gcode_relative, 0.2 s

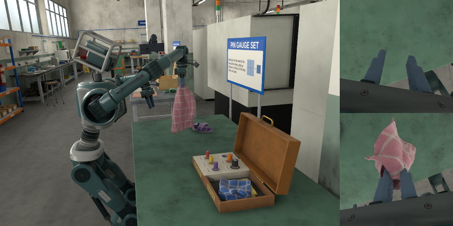R 501 5 372, 0 0 -100, -23 -97 0, 13. L 328 270 213, 22 -12 -97, -51 -86 -1, 36. Base. Camera 225 -1511 634, 12 96 -26, 99 -14 -5

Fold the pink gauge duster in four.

T1 G91 G1 X6.3 Y5.9 Z-14.5 A0.0 B0.0 C0.0 S6.5
